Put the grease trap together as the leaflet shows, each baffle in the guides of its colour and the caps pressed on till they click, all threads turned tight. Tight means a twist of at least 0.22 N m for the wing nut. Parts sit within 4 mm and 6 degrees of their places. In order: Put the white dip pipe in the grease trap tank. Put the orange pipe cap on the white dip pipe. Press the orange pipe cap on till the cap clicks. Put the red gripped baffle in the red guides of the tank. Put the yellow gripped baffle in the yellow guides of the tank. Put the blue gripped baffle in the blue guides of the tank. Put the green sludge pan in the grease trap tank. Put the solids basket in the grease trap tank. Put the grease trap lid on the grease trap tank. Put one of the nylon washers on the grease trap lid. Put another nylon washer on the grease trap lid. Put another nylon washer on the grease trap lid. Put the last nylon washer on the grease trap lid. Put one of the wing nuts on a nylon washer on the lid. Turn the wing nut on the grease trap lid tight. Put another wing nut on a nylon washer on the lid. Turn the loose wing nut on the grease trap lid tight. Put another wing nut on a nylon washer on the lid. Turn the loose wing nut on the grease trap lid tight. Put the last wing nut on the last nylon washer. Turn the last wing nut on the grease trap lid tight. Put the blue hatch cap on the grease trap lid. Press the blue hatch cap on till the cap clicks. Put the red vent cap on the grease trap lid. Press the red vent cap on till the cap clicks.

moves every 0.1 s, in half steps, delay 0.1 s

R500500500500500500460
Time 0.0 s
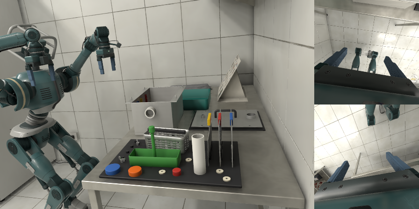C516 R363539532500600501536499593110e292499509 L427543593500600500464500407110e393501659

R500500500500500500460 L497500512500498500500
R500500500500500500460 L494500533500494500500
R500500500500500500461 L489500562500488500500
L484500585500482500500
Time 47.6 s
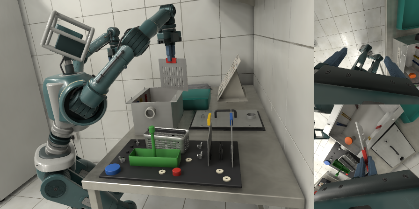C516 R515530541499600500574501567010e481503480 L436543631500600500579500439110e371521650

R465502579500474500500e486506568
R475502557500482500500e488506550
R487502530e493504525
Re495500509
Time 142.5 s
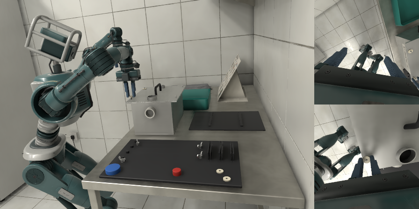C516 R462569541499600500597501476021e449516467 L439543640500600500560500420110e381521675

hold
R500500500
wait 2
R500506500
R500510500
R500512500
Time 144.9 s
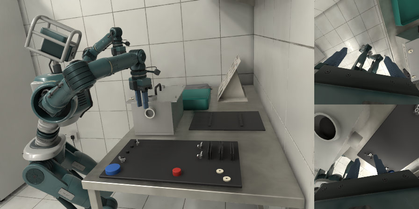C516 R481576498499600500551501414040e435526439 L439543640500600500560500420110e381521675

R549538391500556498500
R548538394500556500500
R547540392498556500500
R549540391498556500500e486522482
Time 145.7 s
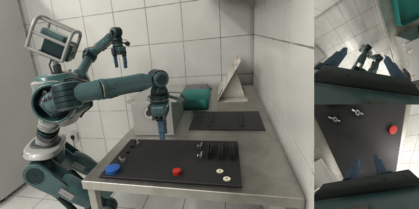C516 R499591455499600500477500403040e429536430 L439543640501600500560500420110e381521675

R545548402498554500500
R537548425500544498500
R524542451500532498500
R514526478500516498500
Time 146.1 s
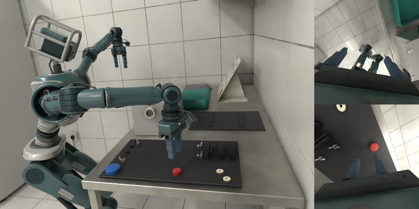C516 R507602436499600500443499418040e433541431 L439543640501600500560500420110e381521675

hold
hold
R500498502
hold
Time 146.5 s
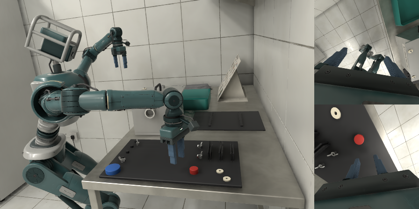C516 R508603435499600500441499419040e433541432 L439543640501600500560500420110e381521675

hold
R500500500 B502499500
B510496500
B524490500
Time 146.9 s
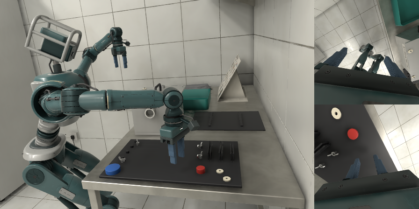C516 R509603435500600500441500419040e435541431 L440543639501600500560500420110e382521675

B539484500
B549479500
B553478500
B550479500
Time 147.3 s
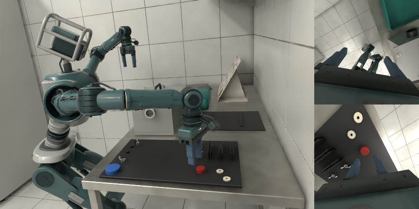C516 R526603430499600500441499419040e448541427 L456543635501600500560500420110e395521671

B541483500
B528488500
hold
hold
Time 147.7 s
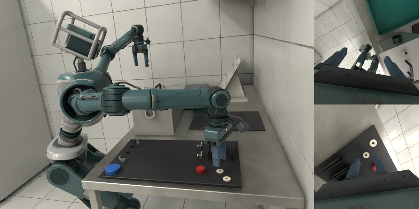C516 R542604425499600500441499419040e468541422 L473543630500600500560500420110e415521665

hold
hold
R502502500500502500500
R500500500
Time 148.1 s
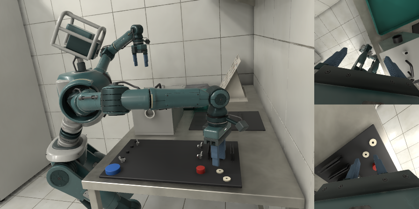C516 R541604426499600500441499419040e467541422 L472543630500600500560500420110e414521666

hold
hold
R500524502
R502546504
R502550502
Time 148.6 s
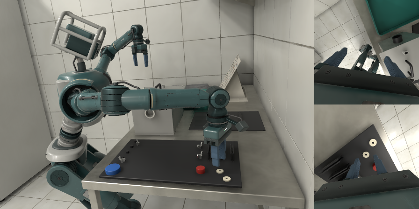C516 R541606426499600500441499420040e467543422 L472543630501600500560500420110e414521666

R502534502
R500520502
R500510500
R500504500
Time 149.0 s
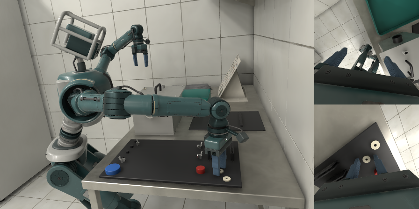C516 R542613426499600500441499420040e468545423 L472543630501600500560500420110e414521666

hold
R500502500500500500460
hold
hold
